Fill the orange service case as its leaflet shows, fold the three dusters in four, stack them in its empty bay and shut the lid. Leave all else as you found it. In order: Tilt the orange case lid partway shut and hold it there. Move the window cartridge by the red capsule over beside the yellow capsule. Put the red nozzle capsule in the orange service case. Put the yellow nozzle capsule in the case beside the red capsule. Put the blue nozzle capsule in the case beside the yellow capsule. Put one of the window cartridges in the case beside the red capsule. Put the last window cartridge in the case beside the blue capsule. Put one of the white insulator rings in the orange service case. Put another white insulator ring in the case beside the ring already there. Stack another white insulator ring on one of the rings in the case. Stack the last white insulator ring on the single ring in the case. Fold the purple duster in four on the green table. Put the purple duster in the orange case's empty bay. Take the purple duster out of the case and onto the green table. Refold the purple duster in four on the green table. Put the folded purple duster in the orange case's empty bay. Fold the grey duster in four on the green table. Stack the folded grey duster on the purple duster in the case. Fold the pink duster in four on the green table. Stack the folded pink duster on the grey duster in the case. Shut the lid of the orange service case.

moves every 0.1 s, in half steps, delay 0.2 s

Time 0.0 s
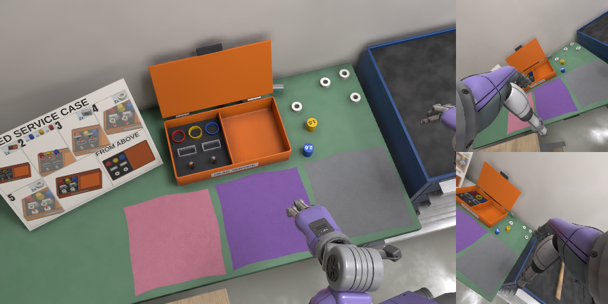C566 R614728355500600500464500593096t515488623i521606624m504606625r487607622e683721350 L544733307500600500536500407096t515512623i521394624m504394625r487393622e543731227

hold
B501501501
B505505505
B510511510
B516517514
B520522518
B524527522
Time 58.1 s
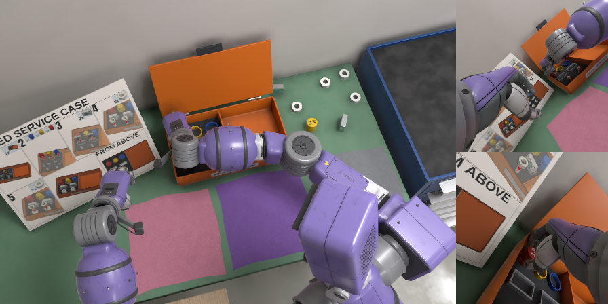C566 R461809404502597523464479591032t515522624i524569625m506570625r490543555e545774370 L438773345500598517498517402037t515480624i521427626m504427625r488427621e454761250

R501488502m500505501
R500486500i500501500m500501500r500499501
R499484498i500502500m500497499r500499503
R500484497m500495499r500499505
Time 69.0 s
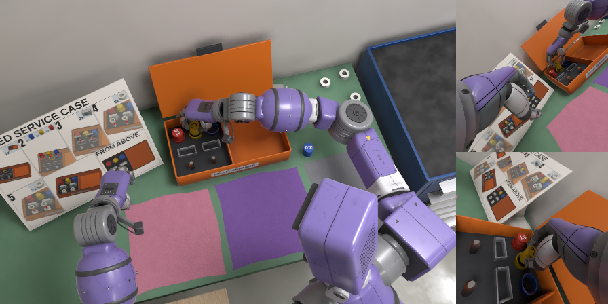C566 R474805408481598508409479535024t515527624i524565625m506566625r490542556e580777394 L438773346500598517498517402037t515480624i521427626m504427625r488427621e454761250

R500508500
R500508500
R500510500
R500510500
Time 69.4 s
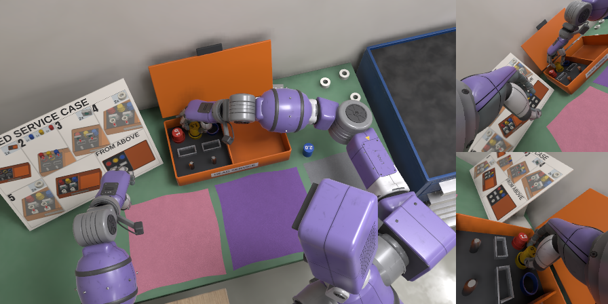C566 R474807408481598507409479535024t515527624i524565625m506566625r490542556e580778394 L438773346500598517498517402037t515480624i521427626m504427625r488427621e454761250

R500508500
R500508500
R500508500
R500508500
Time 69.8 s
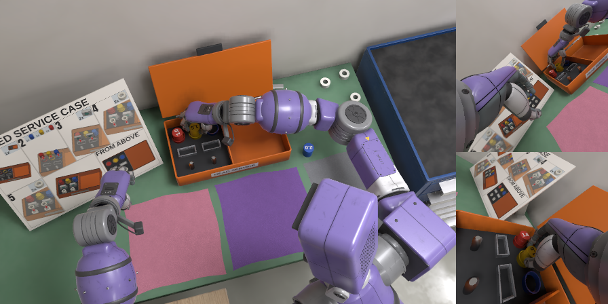C566 R474809408481598507409479535024t515527624i524565625m506566625r490542556e580779394 L438773346500598517498517402037t515480624i521427626m504427625r488427621e454761250

hold
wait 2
Rt501507499i499496499m500496499
Rt499500500i500499500m500499500
Rt500499500i500501500m500501500
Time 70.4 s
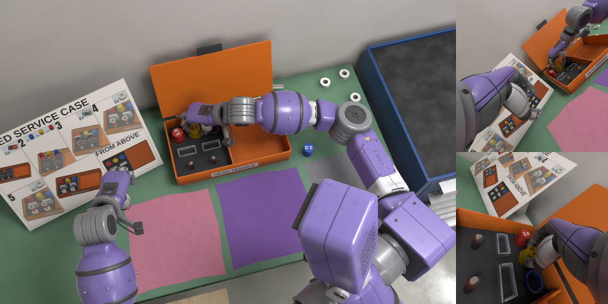C566 R474810408481598507409479535024t515527624i524565625m506566625r490542556e580779394 L438773346500598517498517402037t515480624i521427626m504427625r488427621e454761250

Rt500499500i500502500m500502500
Rt500499500i500503500m500503500
Rt500498500i500503500m500503500
hold
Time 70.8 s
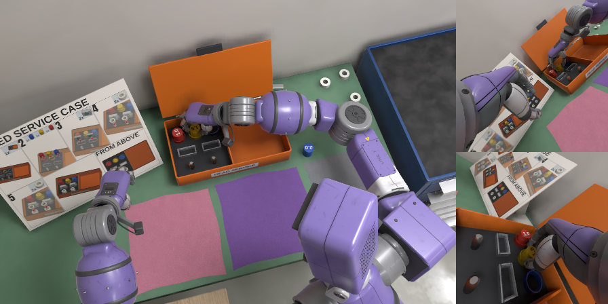C566 R474810408481598507409479535028t515525624i524567625m506569625r490542556e580779394 L438773346500598517498517402037t515480624i521427626m504427625r488427621e454761250

Ri500502500r500499503
Rr500499505
Rr500498507
Rr500499506
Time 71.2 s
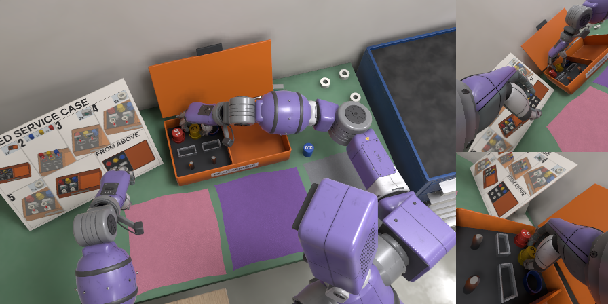C566 R474810408481598507409479535032t514523624i524570625m506571625r490541559e580779394 L438773346500598517498517402037t515480624i521427626m504427625r488427621e454761250

Rr500499505
Rr500500503
hold
hold
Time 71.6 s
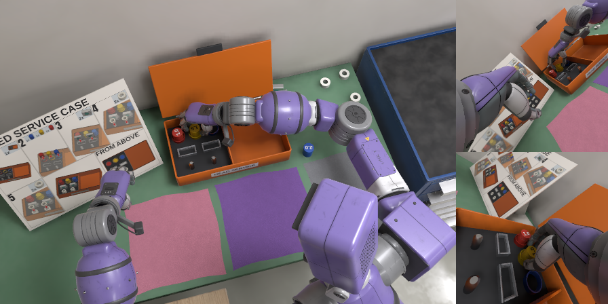C566 R474810408481598507409479535032t514523624i524570625m506571625r490540566e580779394 L438773346500598517498517402037t515480624i521427626m504427625r488427621e454761250

R500490500
R500480500
R502474499
R502476499
R502482499
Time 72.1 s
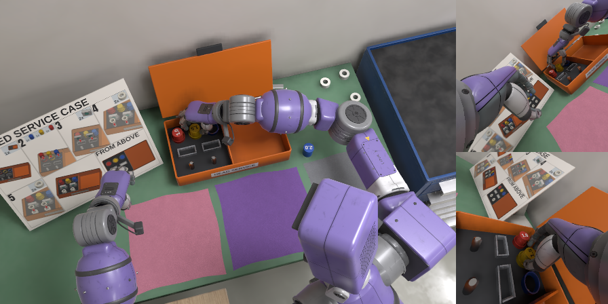C566 R474806407481598507409479535033t514523624i524570625m506571625r490540566e580778394 L438773346500598517498517402037t515480624i521427626m504427625r488427621e454761250

hold
hold
hold
R509470496t501495500i500505500m500505500
R523442494t501492500i500508500m500508500
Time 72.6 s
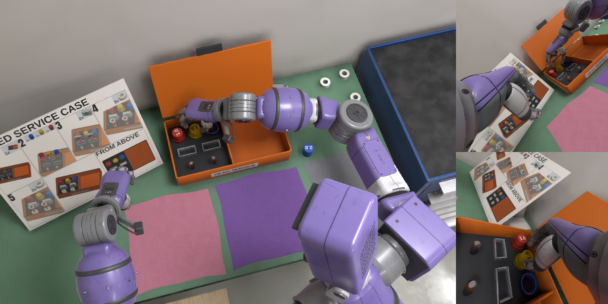C566 R474804407481598507409479535033t514523624i524570625m506571625r490540566e580777394 L438773346500598517498517402037t515480624i521427626m504427625r488427621e454761250

R543438492501496502500t500493500e537468511
R559458490501494502500
R573476492500492500500
R576488490498490501500
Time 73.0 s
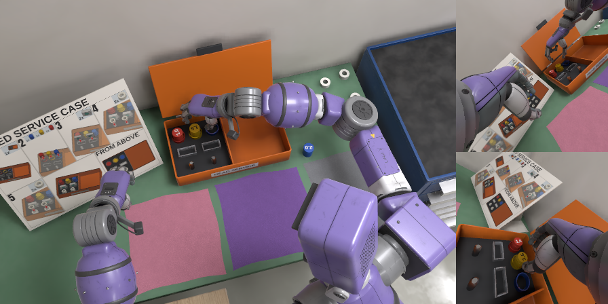C566 R481794406480598508408478534047t515516624i524578625m506578625r490540566e587772396 L438773345500598518498518402037t515480624i521427626m504427625r488427621e454761250

R579494491498490501500
R581498489498490501500
R581500489500488500500
R579502491500488500500
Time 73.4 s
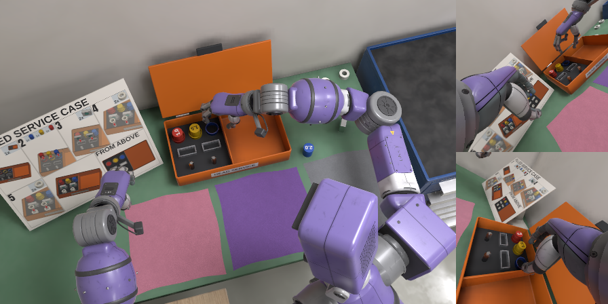C566 R499792403478597506407477527048t515515624i524578625m506579625r490540566e604774398 L438773346500598517498517402037t515480624i521427626m504427625r488427621e454761250

R580502492500488500500e580504492
R580500492498490501500e584500487
R579500491498490501500
R579502491498490501500
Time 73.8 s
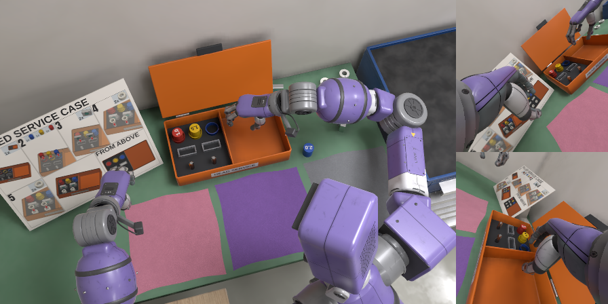C566 R513792402477597505405476520048t515515624i524578625m506579625r490540566e621775396 L438773346501598517498517402037t515480624i521427626m504427625r488427621e454761250

R579504491500488500500
R579502491500488500500
R579504491500490503500
R578506489500490503500
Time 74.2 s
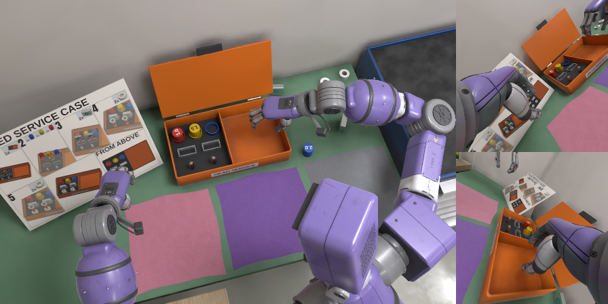C566 R530792399475597504404475513048t515515624i524578625m506579625r490540566e638776391 L438773346500598517498517402037t515480624i521427626m504427625r488427621e454761250

R578512486500490503500
R577518485498490501500
R572528484500492503500
R562538483500494503500
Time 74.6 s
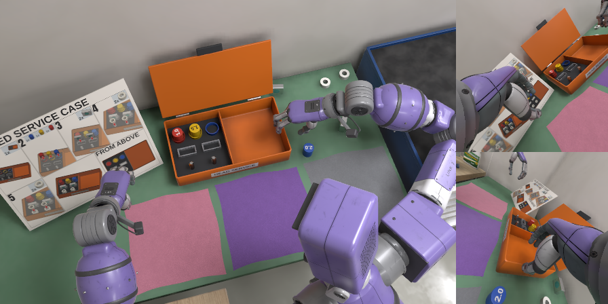C566 R547794396473596502404472506048t515515624i524578625m506579625r490540566e655775380 L438773346500598517498517402037t515480624i521427626m504427625r488427621e454761250

R541554488498496501500
R523564494
R506546498500498500500
R502518499
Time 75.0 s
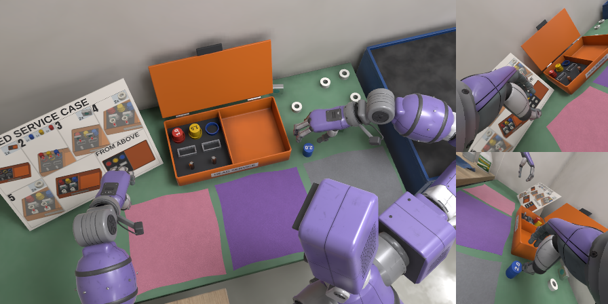C566 R558805393471596501404471502048t515515624i524578625m506579625r490540566e664773371 L438773346500598518498518402037t515480624i521427626m504427625r488427621e454761250

R500502500
hold
R500502500
R500510500
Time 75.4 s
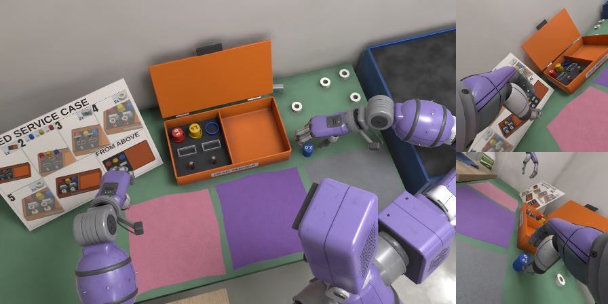C566 R558807393471596501404471502048t515515624i524578625m506579625r490540566e665773370 L438773346500598517498517402037t515480624i521427626m504427625r488427621e454761250

R500522500
R500526500
R500528500
R500526500
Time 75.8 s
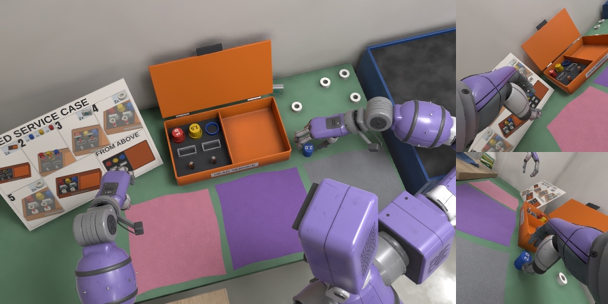C566 R558811393471596501404471502048t515515624i524578625m506579625r490540566e665773370 L438773346500598517498517402037t515480624i521427626m504427625r488427621e454761250

R502526499
R500516500
R500506500
hold
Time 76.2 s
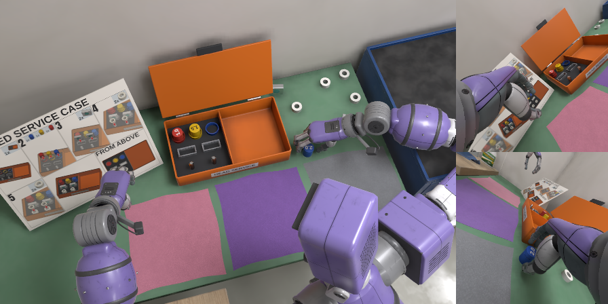C566 R558815393471596501404471502048t515515624i524578625m506579625r490540566e665774370 L438773346500598517498517402037t515480624i521427626m504427625r488427621e454761250

hold
Rt500506500i500495500m500495500
hold
Rt500506500i500495500m500495500
Rt500505500i500495500m500495500
Rt500504500i500495500m500495500
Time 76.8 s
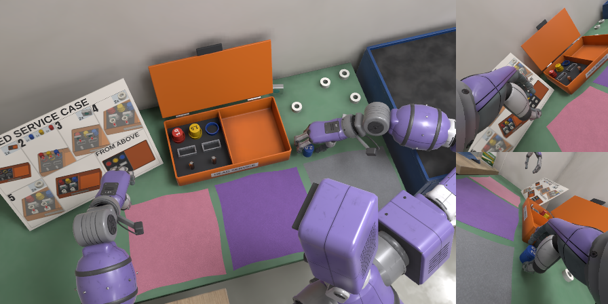C566 R558815393471596501404471502038t515521625i524573625m506574625r490540566e665774370 L438773346500598517498517402037t515480624i521427626m504427625r488427621e454761250

Rt500504500i500495500m500495500
Rt500504500i500495500m500495500
Rt500505500i500495500m500495500
Rt500501500i500499500m500499500
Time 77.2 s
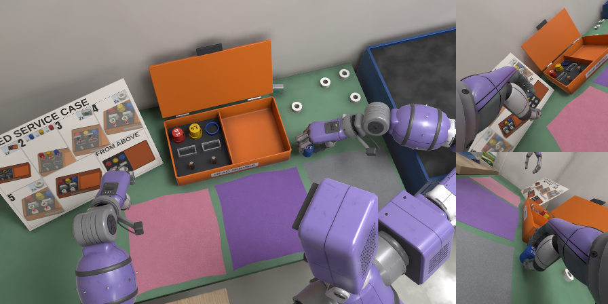C566 R558815393471596501404471502029t515525625i524568626m506569626r490540566e665774370 L438773346500598517498517402037t515480624i521427626m504427625r488427621e454761250

Rt500506498i499497499m500498498r500500499
Rt501512497i499495499m500495498r500500497
Rt501515496i499493498m500493497
Rr500500497
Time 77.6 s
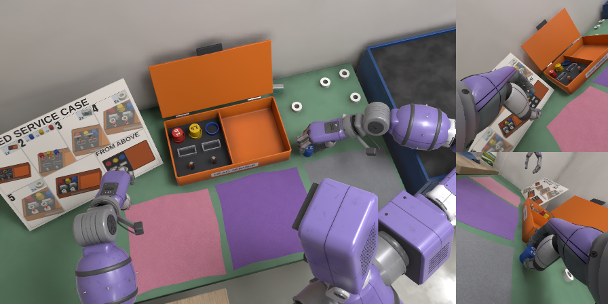C566 R558815393471596501404471502025t515526624i524566626m506567625r490540564e665774370 L438773346500598517498517402037t515480624i521427626m504427625r488427621e454761250

Rt501515496i499492498m500493498r500500497
Ri499493498
Rr500500497
Rr500501497
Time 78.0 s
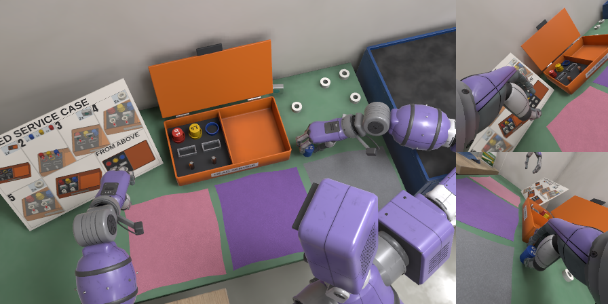C566 R558815393471596501404471502024t515527624i524566625m506567625r490540561e665774370 L438773346500598517498517402037t515480624i521427626m504427625r488427621e454761250

R500492500
R500480500
R500462500r500501498
R500442500
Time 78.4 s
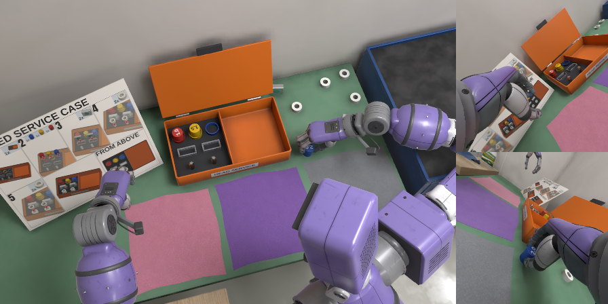C566 R558814393471596501404471502024t515527624i524566625m506567625r490541558e665773370 L438773346500598517498517402037t515480624i521427626m504427625r488427621e454761250

R498430501
R498426501t502515496r500501499
R488434504500506500500
R469444508498514501500
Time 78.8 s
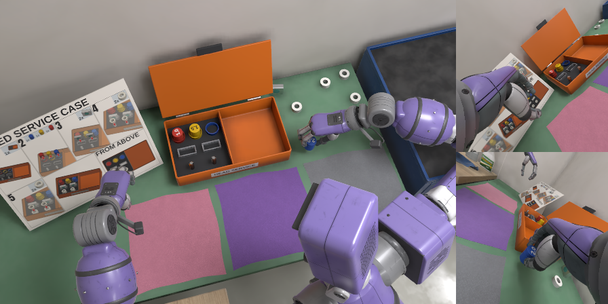C566 R558800393471596501404471502024t515527624i524566625m506566625r490542556e664773371 L438773346500598517498517402037t515480624i521427626m504427625r488427621e454761250

R448462510498520501500
R435476512500524500500
R430488512502526499500e437506552 Le502500499
R429496514500528500500e436500548
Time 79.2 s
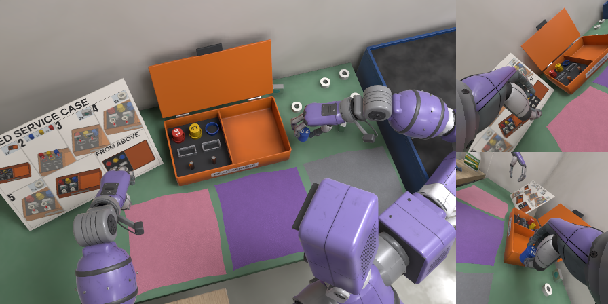C566 R548791395471596504405471514024t515527624i524566625m506566625r490543556e655775380 L438773346500598517498517402037t515480624i521427626m504427625r488427621e454761250

R427498515501530502500
R429500514501530502500
R427502515500530500500
R429502514500528500500
